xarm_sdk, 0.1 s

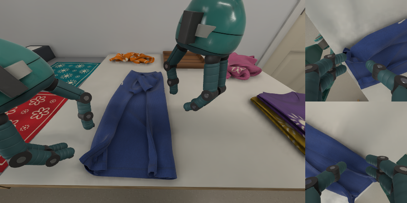R 369 -64 910, 1 8 -100, -81 -59 -6, 33, tips 0 -26 146, 12 25 147, -12 24 147. L 293 134 881, 2 -23 -97, 89 -45 12, 33, tips 0 25 145, 12 -24 147, -12 -24 147. Base. Head 0 42. Camera 192 0 1050, 74 0 -67, 0 -100 0
right.set_servo_cartesian([368.7, -63.6, 910.1, -176.6, 3.4, -53.6])
right.set_gripper_position(223)
right.move_thumb(0.0, -25.7, 145.6)
right.move_index(11.5, 24.5, 146.8)
right.move_middle(-11.5, 24.4, 147.0)
left.set_servo_cartesian([293.3, 134.1, 881.5, 172.8, 11.2, 61.8])
left.set_gripper_position(221)
left.move_thumb(0.0, 25.5, 145.4)
left.move_index(11.5, -24.5, 146.8)
left.move_middle(-11.5, -24.4, 146.7)
base.move(0.0, 0.0, 0.0)
head.move(-0.1, 42.0)

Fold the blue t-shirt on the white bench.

right.set_servo_cartesian([345.5, -55.6, 900.1, -177.9, 4.2, -62.2])
right.set_gripper_position(222)
right.move_index(11.5, 24.7, 146.7)
right.move_middle(-11.5, 23.8, 146.9)
left.set_servo_cartesian([290.4, 133.4, 877.4, 174.3, 10.2, 68.1])
left.set_gripper_position(222)
left.move_thumb(0.0, 24.8, 145.3)
left.move_index(11.5, -24.6, 146.8)
left.move_middle(-11.5, -24.2, 146.6)
base.move(0.0, -0.2, 0.0)
head.move(-0.2, 42.0)
